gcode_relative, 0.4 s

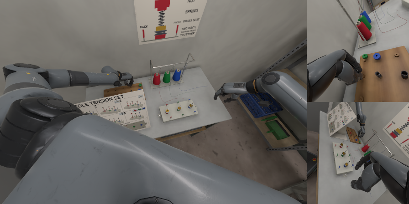R 531 -229 222, -1 0 -100, 15 99 -1, 21, tips 17 20 123, 26 72 125, 6 44 75, -13 40 67. L 529 399 58, 0 0 -100, -92 40 0, 3, tips 17 -36 123, 24 -55 124, 6 -56 125, -13 -40 59. Base. Head 22 62. Camera 110 24 741, 44 17 -88, 37 -93 0

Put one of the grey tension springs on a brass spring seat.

T1 G91 G1 X0.0 Y0.0 Z0.0 A0.0 B0.0 C0.0 S20.9
T2 G91 G1 X-13.6 Y-33.8 Z55.4 A1.4 B5.9 C4.2 S0.0
T2 M100 (middle) 0.0 1.4 -0.4
T2 M100 (ring) -0.1 -1.7 -1.3
